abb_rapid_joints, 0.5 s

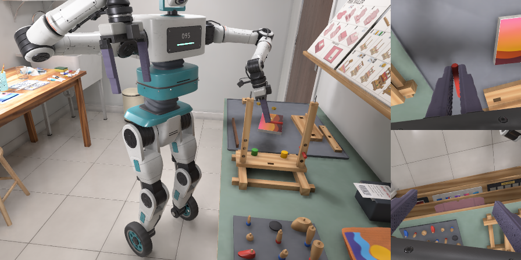R joints 150 88 -112 121 -70 114 -157, 313 -394 1149, 14 3 -99, -26 97 0, 128. L joints 85 55 -106 123 -124 78 -79, 438 262 873, 31 16 -94, -45 89 0, 11. Torso joints 397. Base. Camera 961 -850 1379, -59 68 -44, 74 67 3
T_ROB_R: MoveAbsJ [150.5,87.8,-112.0,121.1,-69.7,113.6,-157.1], vmax, fine, tool0;
T_ROB_R: g_MoveTo 128.0;
T_ROB_L: MoveAbsJ [84.9,55.3,-105.9,122.9,-124.2,78.3,-78.8], vmax, fine, tool0;
T_ROB_L: g_MoveTo 10.7;
Set_torso [396.5];
Set_base [0.0,0.0,0.0];

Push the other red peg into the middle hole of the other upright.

T_ROB_R: MoveAbsJ [150.5,87.8,-112.0,121.2,-69.7,113.6,-157.0], vmax, fine, tool0;
T_ROB_L: MoveAbsJ [88.6,52.4,-108.2,124.8,-121.7,67.8,-107.1], vmax, fine, tool0;
T_ROB_L: g_MoveTo 0.0;
